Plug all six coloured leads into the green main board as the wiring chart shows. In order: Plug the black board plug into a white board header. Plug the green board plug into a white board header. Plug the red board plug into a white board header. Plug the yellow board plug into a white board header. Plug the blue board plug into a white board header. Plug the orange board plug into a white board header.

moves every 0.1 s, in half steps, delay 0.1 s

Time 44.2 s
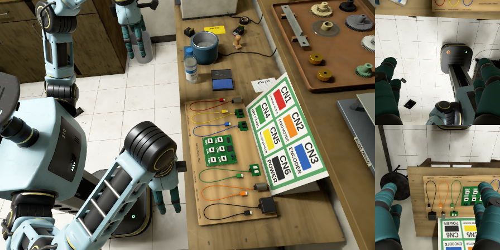C560 R480636286500600500491500600112t519434631i519566631m481566631r481434631e429617241 L451614399500600500510500400112t519566631i519434631m481434631r481566631e385598411

R498442499e502444501 L498442499e504444498
R498442499e502444501 L498442499e504442498
R497442498e502444501 L497442498e503442499
R497444498e502444501 L496444500e503444502
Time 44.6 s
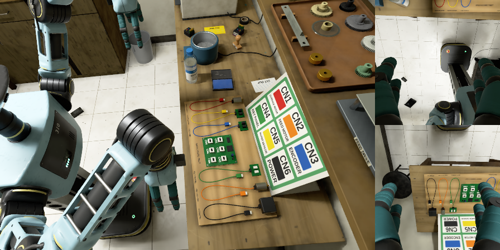C560 R480627286500600500491500600112t519434631i519566631m481566631r481434631e429608241 L451605399500600500510500400112t519566631i519434631m481434631r481566631e386589411

R496444500e500444500 L497444501e503446502
R497452501e502448497 L497452501e501446506
R497464501e502456497 L498464499e498454506
R498478499 L498478499
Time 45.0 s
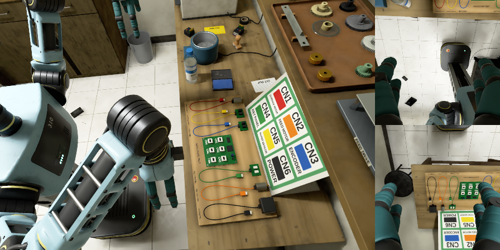C560 R480618286500600500491500600112t519434631i519566631m481566631r481434631e429599241 L451597399500600500510500400112t519566631i519434631m481434631r481566631e385580412

R498490499
hold
hold
hold
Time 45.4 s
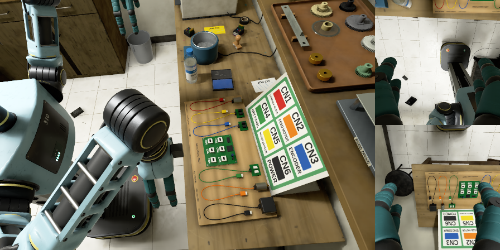C560 R480616286500600500491500600112t519434631i519566631m481566631r481434631e429596240 L451594399500600500510500400112t519566631i519434631m481434631r481566631e385576412

L496498500
hold
R496508500t500512500i500488500m500488500r500512500 L496508495t500488500i500512500m500512500r500488500
R493524500e494500487 L498528489e502510520
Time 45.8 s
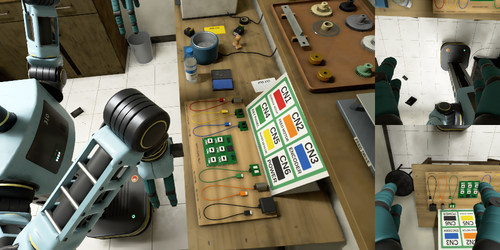C560 R480616286500600500491500600112t519434631i519566631m481566631r481434631e429596240 L451594399500600500510500400112t519566631i519434631m481434631r481566631e385576412

R489550498t500511500i500489500m500489500r500511500e487500473 L500554478t500489500i500511500m500511500r500489500e504524538
R485576498t500510499i500490499m500490499r500510499e481504462 L500584469t500489499i500510499m500510499r500490499e511540557
R482598498t500511500i500490500m500490500r500510500e486516455 L502604463t500489500i500511500m500511500r500489500e520552565
R481608497t500511500i500489500m500489500r500511500 L501614461t500489500i500511500m500511500r500489500e528562565
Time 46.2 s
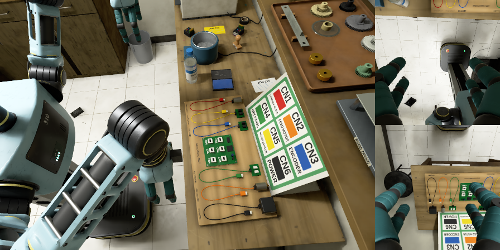C560 R478624286500600500491500600086t519450631i519551631m481551631r481449631e427596237 L451604395500600500510500400086t519550631i519448631m481448631r481552631e385579417

R481612497t500512500i500489500m500489500r500511500 L501616458t500488500i500512500m500512500r500488500e528560556
R479612496t500512500i500489500m500489500r500511500 L502618456t500488500i500511500m500511500r500489500
R481600497t500511500i500489500m500489500r500511500 L502618456t500488500i500511500m500511500r500489500
R482582498t500512500i500489500m500489500r500511500 L500620455t500488500i500512500m500512500r500488500
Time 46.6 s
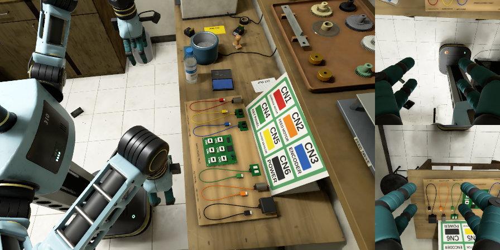C560 R476643285500600500491500600059t519464631i519539631m481539631r481461631e426601229 L452623389500600501510501400058t519536631i519461631m481461631r481539631e389588427

R487556499t500512500i500488500m500488500r500512500 L499620457t500488500i500512500m500512500r500488500e528540520
Rt500507500i500488500m500488500r500512500 L501620458t500495500i500512500m500512500r500488500
R496512500t500506500i500493500m500493500r500507500 L500608462t500495500i500505500m500505500r500495500
Ri500494500m500494500r500506500 L502588468t500497500i500506500m500506500r500494500
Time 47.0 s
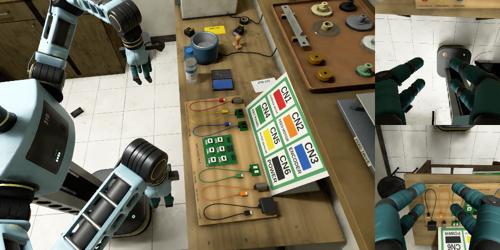C560 R474652285500600500491500600034t519476631i519526632m481526632r481474632e426604226 L452642382500600501510501400034t519524631i519474631m481474631r481526631e393594430

Rt500504499i500495499m500495499r500505499 L498562477t500496499i500505499m500505499r500495499
Rt500508497i500487496m500487496r500513496 L499534487t500490497i500515496m500515496r500485496
Rt500501500i500498500m500498500r500502500 Lt500497499i500505499m500505499r500495499
Lt500501501i500499501m500499501r500501501
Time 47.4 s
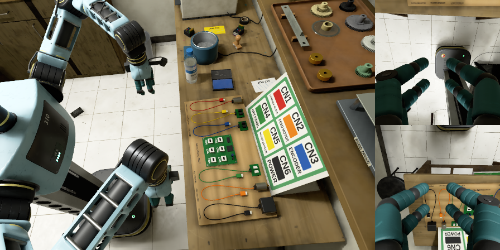C560 R474652285500600500491500600020t519482630i519518630m481518630r481482630e426605226 L453652378500600500510500400019t519517630i519483630m481483630r481517630e396597430

Rt500496501
Li500496501m500496501r500504501
Rt500499500i500501500m500501500r500499500 Li500498500m500498500
Lt500501500r500501500
hold
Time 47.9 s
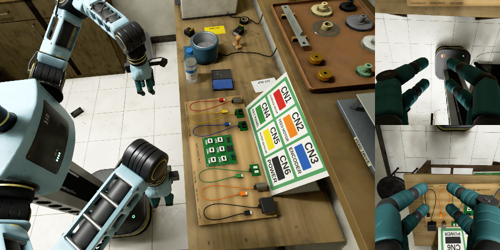C560 R474652285500600500491500600026t519479631i519521631m481521631r481479631e426605226 L453652378500600500510500400026t519521631i519479631m481479631r481521631e396597430

R496498500 L496498500
hold
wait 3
B502500500
B510501500
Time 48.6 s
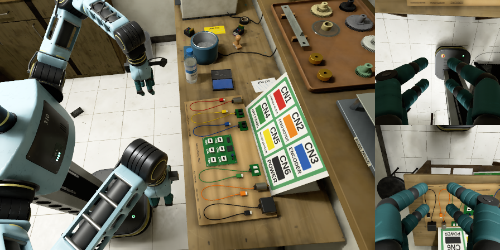C560 R474652285500600500491500600026t519479631i519521631m481521631r481479631e426605226 L453652378500600500510500400026t519521631i519479631m481479631r481521631e396597430

B520502500
B531502500
B540503501
B546503501
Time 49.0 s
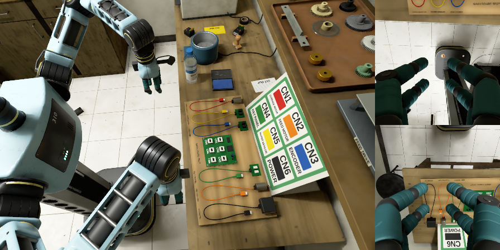C560 R483651287500600500491500600026t519479631i519521631m481521631r481479631e433605227 L462652380500600500510500400026t519521631i519479631m481479631r481521631e404597431

B550504500
B553504500
B552504501
L497498501 B549503501
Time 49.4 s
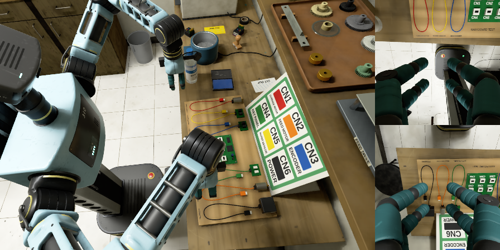C560 R505652291500600500491500600026t519479631i519521631m481521631r481479631e454605231 L483652384500600500510500400026t519521631i519479631m481479631r481521631e424597435

B544503500
B537503500
B528502500
B517501500
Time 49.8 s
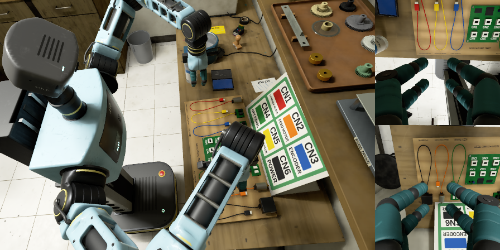C560 R523652294500600500490500600026t519479631i519521631m481521631r481479631e473605234 L501652387500600500510500400026t519521631i519479631m481479631r481521631e442597439

B507501500
hold
hold
hold
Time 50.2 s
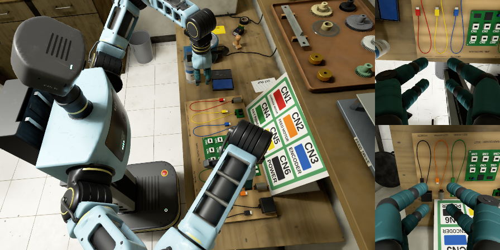C560 R524651294500600500490500600026t519479631i519521631m481521631r481479631e477605235 L503652388500600500510500400026t519521631i519479631m481479631r481521631e446597440

hold
hold
hold
hold
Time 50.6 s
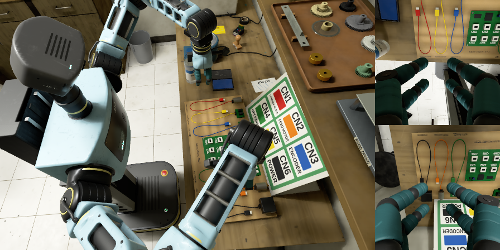C560 R525652294500600500490500600026t519479631i519521631m481521631r481479631e477605235 L504652388500600500510500400026t519521631i519479631m481479631r481521631e447597439

hold
L500502500
L504510498503504499500
L509522494504506498500e518512497
